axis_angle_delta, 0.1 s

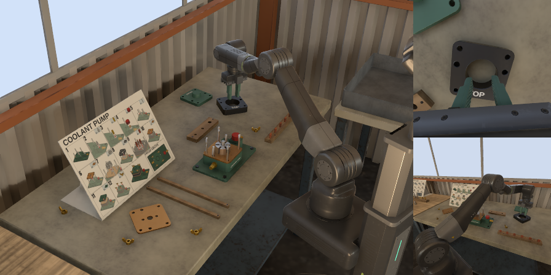R 766 -187 64, 0 0 -100, -13 -99 0, 32. Base. Camera -678 1226 1169, 63 -55 -55, -65 -76 1

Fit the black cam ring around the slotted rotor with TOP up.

position: 0.1 0.1 -0.8; rotation: -0.08 -0.08 -0.99 0.1
base: 0.0 0.0 0.0
